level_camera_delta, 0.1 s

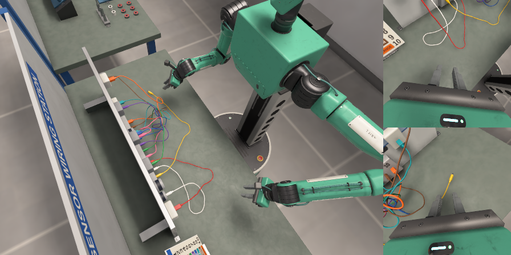R -116 1091 872, -60 79 6, 10 0 99, 28. L 271 1033 248, -54 81 22, 37 0 93, 28. Base. Camera 1216, 3 88 48, 100 -3 0

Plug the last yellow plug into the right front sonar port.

R467522521500511497500 L500500500
